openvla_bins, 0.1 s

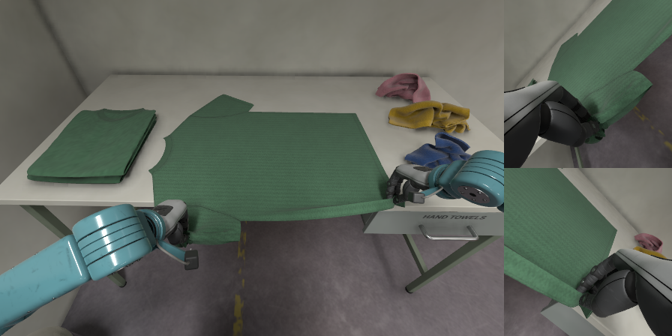R 354 77 581, 0 70 72, 2 -72 70, 0, tips 12 45 122, 24 53 124, 4 58 126. L -148 147 492, 0 70 72, -2 72 -70, 0, tips 20 -49 121, 17 -61 126, 4 -49 122. Base. Head 0 46. Camera 1307, 0 -70 -72

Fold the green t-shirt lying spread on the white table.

128 128 128 128 128 128 0 128 128 128 128 128 128 128 128 128 128 128 128 128 128 128 0 128 128 128 128 128 128 128 128 128 128 128 128 128 128
